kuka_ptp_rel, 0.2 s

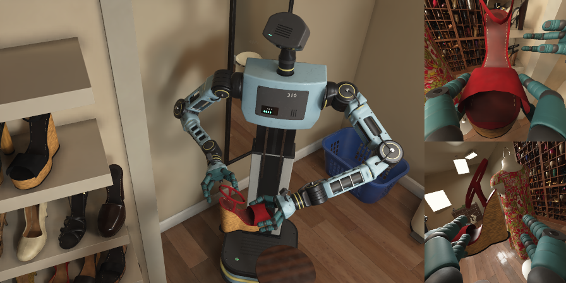R joints -24 41 -12 135 144 18 -5, 478 -176 1183, 94 33 0, 31 -89 -33, 90, tips 18 -53 131, 19 53 131, -19 54 131, -19 -54 131. L joints 62 43 -88 101 -67 7 -138, 522 -36 1133, 39 -87 -29, -91 -41 0, 74, tips 19 44 131, 19 -47 131, -19 -45 131, -19 43 131. Torso joints 886. Camera 1463 -37 2304, -74 -13 -66, -18 98 1

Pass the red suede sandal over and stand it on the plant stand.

R: PTP_REL {A1 -0.94, A2 -0.12, A3 0.51, A4 0.34, A5 -0.65, A6 -0.33, A7 0.46}
R: GRIP(90.8)
L: PTP_REL {A1 -0.43, A2 1.54, A3 -6.64, A4 0.97, A5 -0.17, A6 -8.62, A7 -0.61}
L: GRIP(59.4)
